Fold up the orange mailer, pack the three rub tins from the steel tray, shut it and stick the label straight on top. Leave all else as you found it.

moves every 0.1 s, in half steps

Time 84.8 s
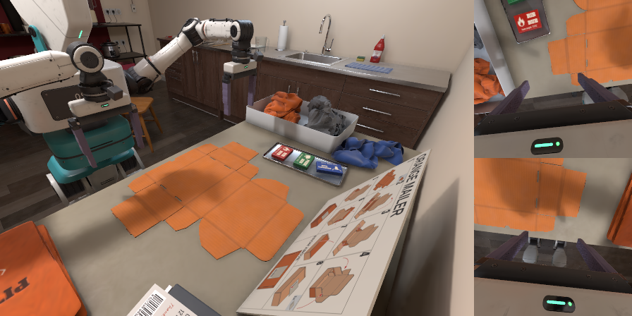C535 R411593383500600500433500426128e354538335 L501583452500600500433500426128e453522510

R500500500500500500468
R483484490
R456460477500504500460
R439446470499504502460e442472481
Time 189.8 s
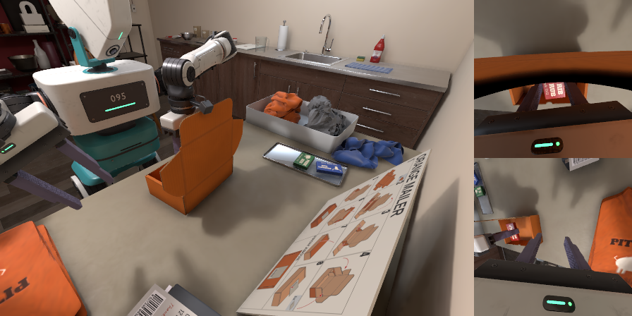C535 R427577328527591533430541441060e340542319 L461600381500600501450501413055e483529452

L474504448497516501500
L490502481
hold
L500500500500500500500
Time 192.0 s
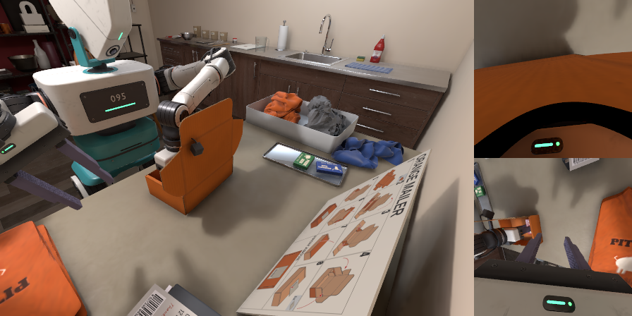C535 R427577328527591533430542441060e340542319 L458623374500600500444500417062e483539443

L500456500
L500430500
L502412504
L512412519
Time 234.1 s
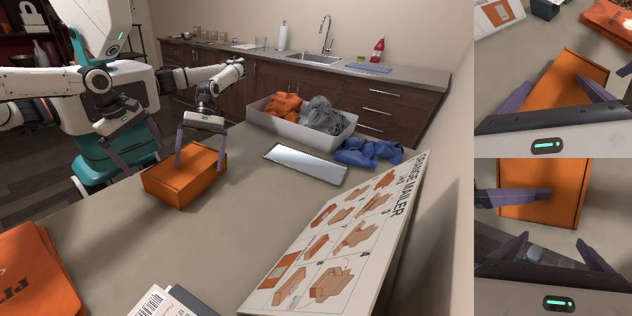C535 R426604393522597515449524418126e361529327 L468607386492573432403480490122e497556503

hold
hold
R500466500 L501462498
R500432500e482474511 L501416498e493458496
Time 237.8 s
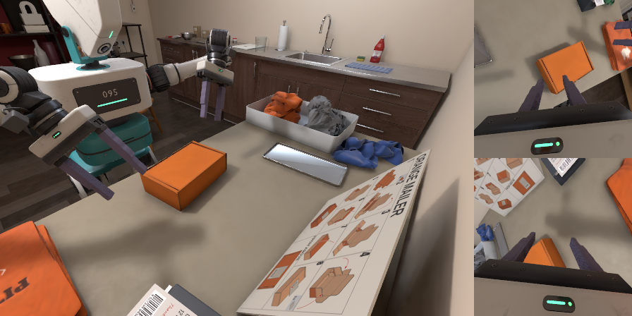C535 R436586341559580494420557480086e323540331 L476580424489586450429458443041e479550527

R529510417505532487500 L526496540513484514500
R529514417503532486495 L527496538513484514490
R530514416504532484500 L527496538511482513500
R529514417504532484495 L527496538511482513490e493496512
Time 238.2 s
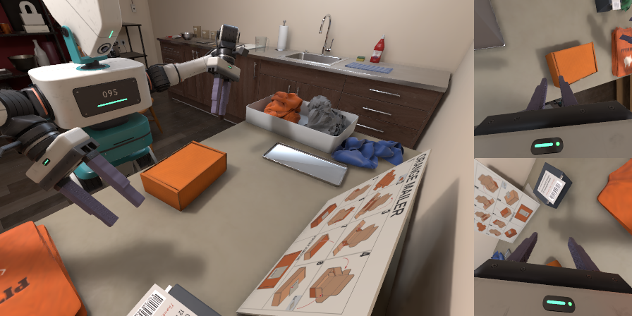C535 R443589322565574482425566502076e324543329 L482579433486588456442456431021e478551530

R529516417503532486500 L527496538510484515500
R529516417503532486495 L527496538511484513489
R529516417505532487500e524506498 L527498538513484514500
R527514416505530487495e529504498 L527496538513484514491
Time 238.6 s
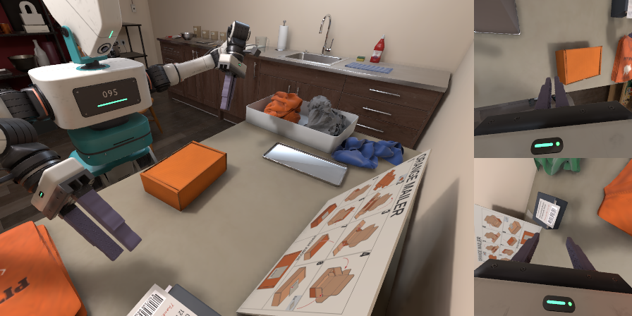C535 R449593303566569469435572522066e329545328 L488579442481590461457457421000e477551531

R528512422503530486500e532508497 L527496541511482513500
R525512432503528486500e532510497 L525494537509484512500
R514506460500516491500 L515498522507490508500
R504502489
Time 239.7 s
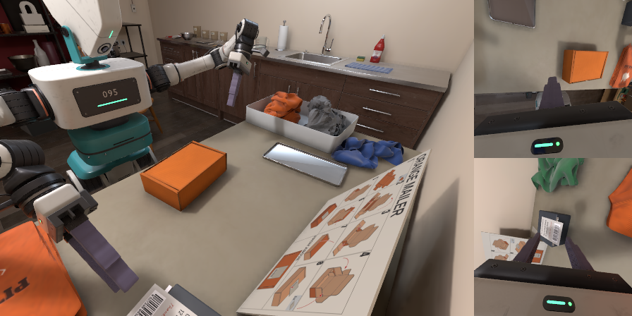C535 R453595291566564460445577533066e335547328 L492578448478591464468459415000e477551532

hold
hold
hold
R519518488
R539536476
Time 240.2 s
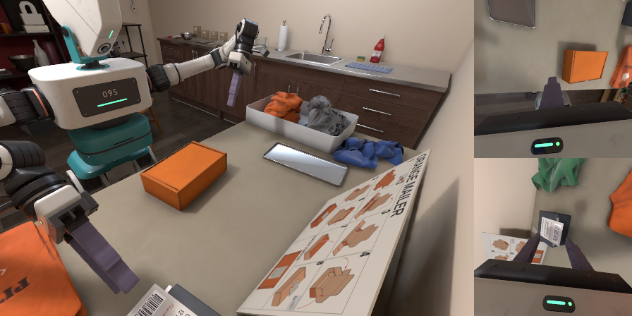C535 R455596290566564460445577533066e336548328 L492578448478591464468458415000e477551532

R538538478 L501500498
R524524486
R511510493
hold
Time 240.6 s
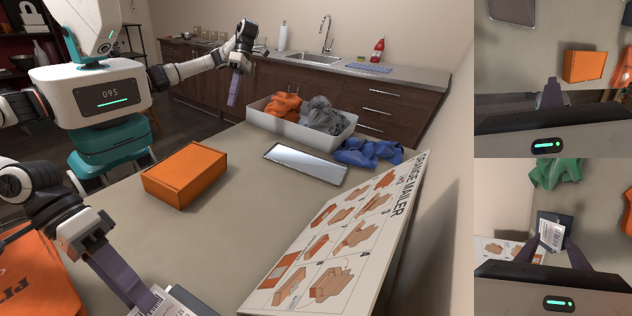C535 R461602287565564460445577533066e343550328 L492578447478591464468459415000e477551531

hold
R500500500500500500467
R500500500
hold
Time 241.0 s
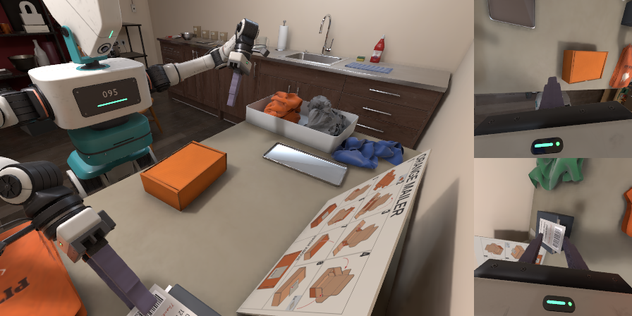C535 R460602287565565460444576533043e343551328 L492578447478591464468458415000e477551531

hold
hold
hold
hold
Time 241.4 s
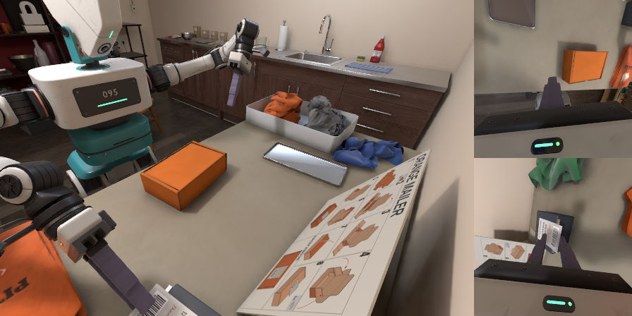C535 R461602287565564460445577533033e343551328 L492578447478591464468459415000e477551531

hold
R500500500500500500467
hold
hold
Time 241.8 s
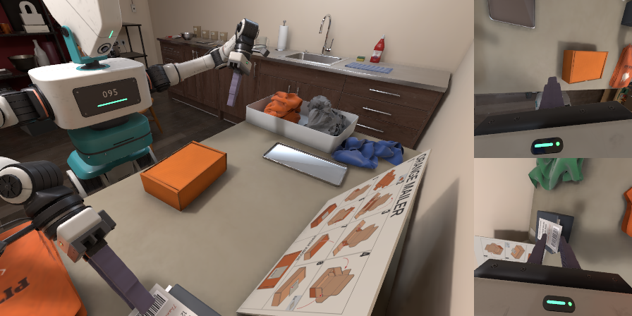C535 R461602287565565460445576533025e343551328 L492578447478591464468458415000e477551531

hold
hold
hold
hold
hold
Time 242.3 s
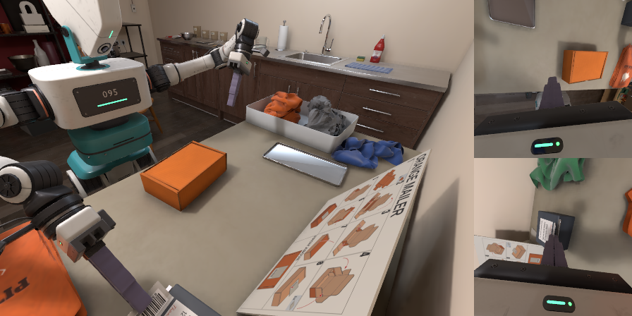C535 R461601287566564460445577533000e343550328 L492578447478591464468458415000e477551531

R499482502
R500460500
R500434500
R502426501
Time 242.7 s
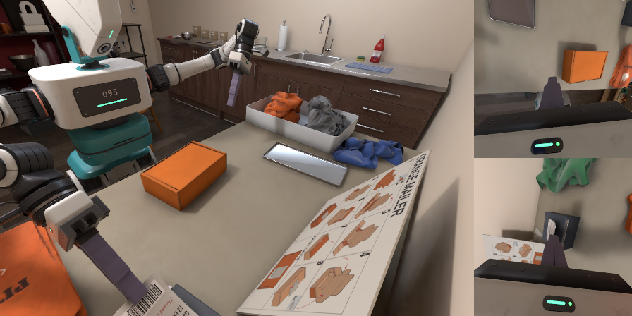C535 R461591287566564460445577533000e343548328 L492578447478591464468458415000e477551531

R502420513e503464511
R500424532e498460512
R497452563
R495486589
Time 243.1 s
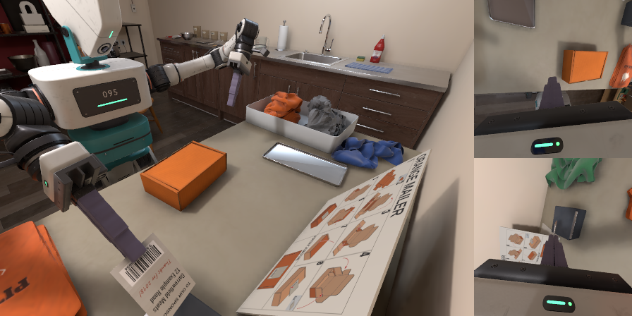C535 R461578297566564460445577533000e342540331 L492578447478591464468458415000e477551531

R495502601
R495504605
R495504605
R496502604502502501500e515474513
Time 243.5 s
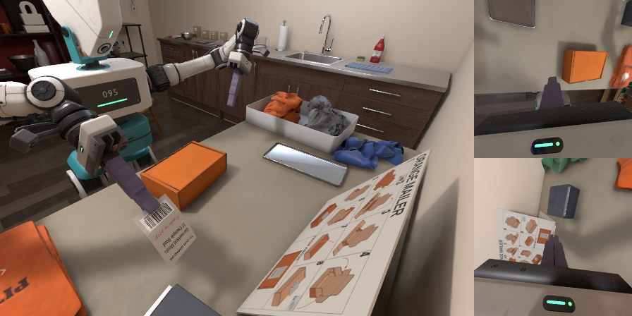C535 R459579317566564460445577533000e341536332 L492578447478591464468459415000e477551531

R496504604e521470516
R495504605e524472518
R495504605e530474520
R496502604e537474524
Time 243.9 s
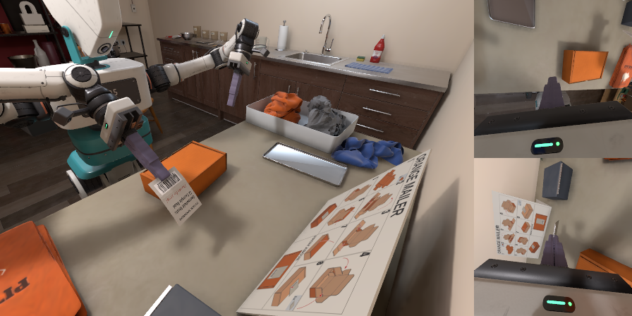C535 R458580344565564460445577534000e347530336 L492578447478591464468459415000e477551531

R496504604e541472528
R495504605
R495504605
R495502605500500500500
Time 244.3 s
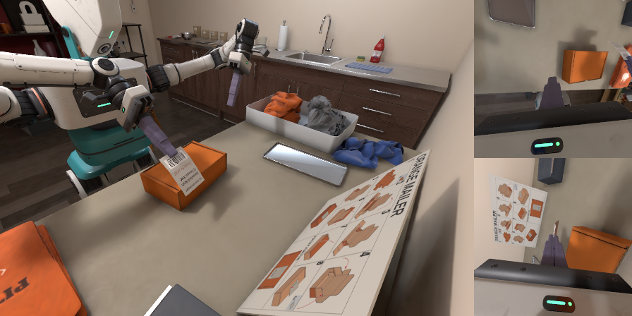C535 R457580364565564460445577534000e357523344 L492578447478591464468459415000e477551531

R496502604
R495504601
R496504597502502501500e553472560
R495502585
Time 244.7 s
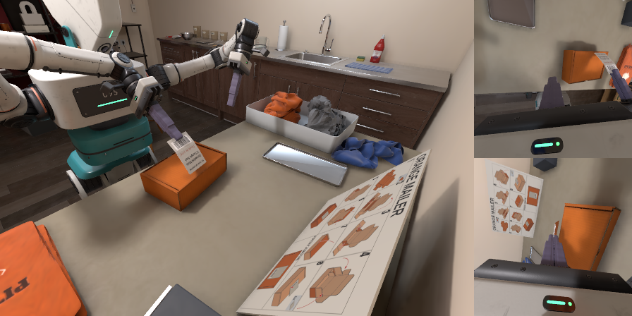C535 R456581389564564459446576535000e369518356 L492578447478591464468459415000e477551531

R497502549
hold
R500500500
hold
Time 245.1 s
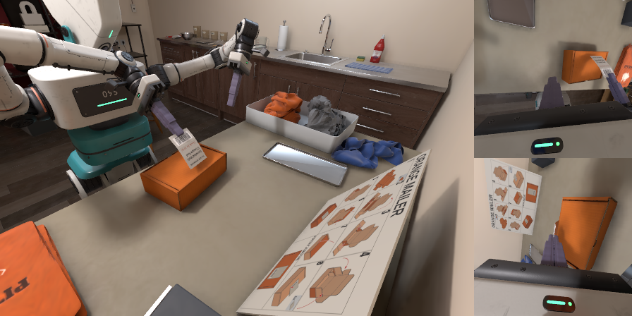C535 R456581393564565459446576535000e373516360 L492578447478591464468459415000e477551531

hold
hold
R500516500 L481512464495504501500
R499532502 L462524430487506502500
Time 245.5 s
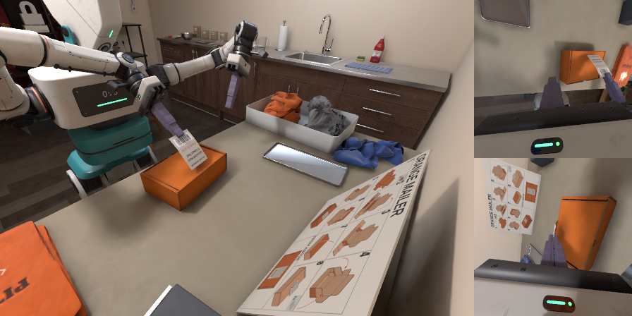C535 R455583393564565459445576535000e373517360 L489580442476589462466456417000e478551531

R496536502501498503500 L455528417487508502500
R493530505502498504500 L455526417486508504500
R489526507504500505500 L455526417485508503500e511494472
R486524508505500507500 L455528417485506503500
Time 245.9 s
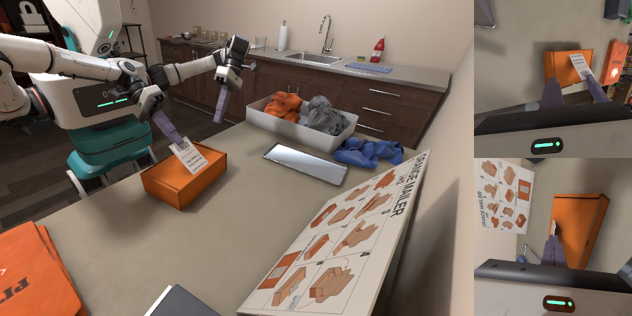C535 R454590395563568461443574536000e375519360 L479586424472585455462447424000e481550525

R486524508506500510500 L454526419485506503500
R489526507507500511500 L454528419486508504500
R492528507507500511500 L454530419487506502500
R493526505507500511500 L455534421489504503500e514500455
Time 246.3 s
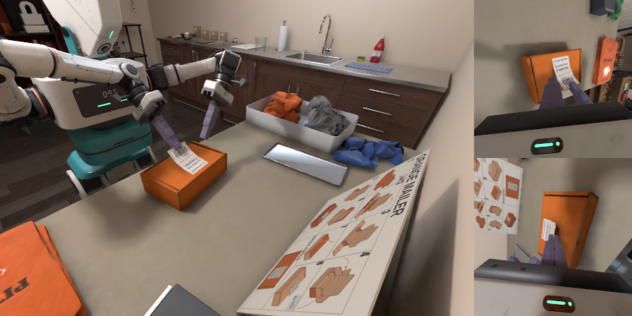C535 R451596396557574465437567540000e377522359 L469592406468580449460440431000e484551515

R494522503507500511500 L456536424490504501500e513498450
R496520502506500510500 L456538429493504501500
R497516501506500510500 L459534438495502501500
R500514500505500507516 L470530451495500501500
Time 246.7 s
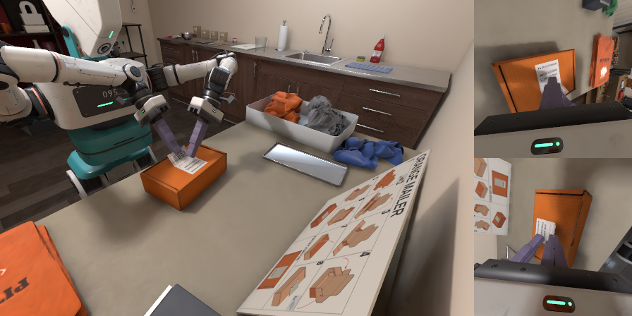C535 R450600397550580468432560543000e378524357 L460600391466577447459436435000e487551503

R500506500502500504500 L484530472
R500502500 L495530493
L500520500
hold
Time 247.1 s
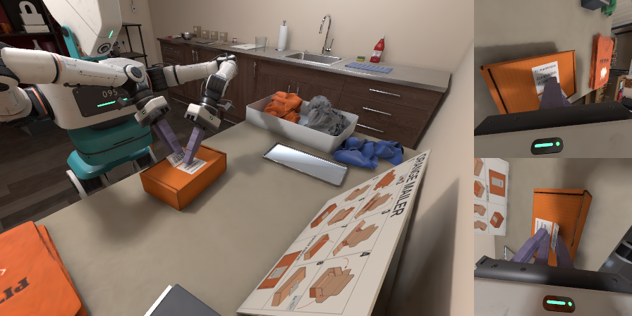C535 R451600397550581469431559543016e378525357 L458604389466576445459435436000e488553501

hold
hold
hold
hold
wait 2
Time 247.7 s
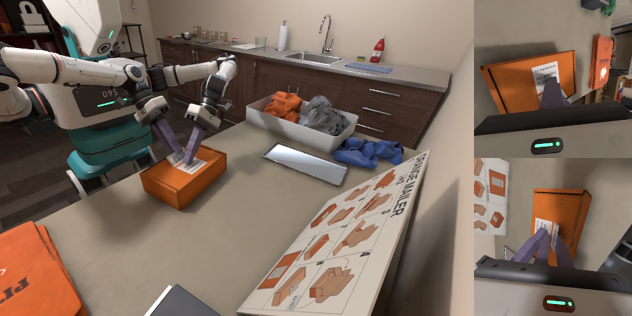C535 R450600397550581469431559543016e378525357 L458604389466576444459435436000e488553501

R502500497
hold
hold
hold
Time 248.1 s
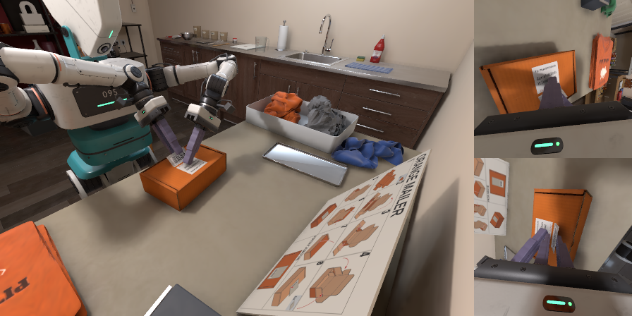C535 R450600396550581469431559543016e378525356 L458604389466576444459435436000e488553501

R494490503
R486478508
R485472510
R484474512 L504512500
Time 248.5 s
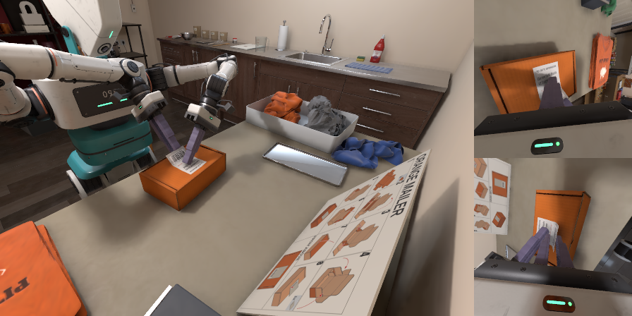C535 R448596398550581469432559543016e376523357 L458604389465576445459435436000e488553501

R499500502 L508498498
R518532489e512510502 L515484495
R521540487 L530482483
R515532490 L537490475
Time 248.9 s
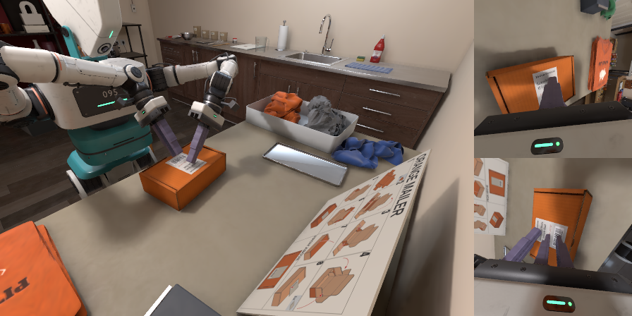C535 R450600397550581469431559543016e378524357 L462601387466576445459436435000e488552499

R512524491 L526512483e501500482
R510516494 L513528494
R505510499 L504520498
R503510499
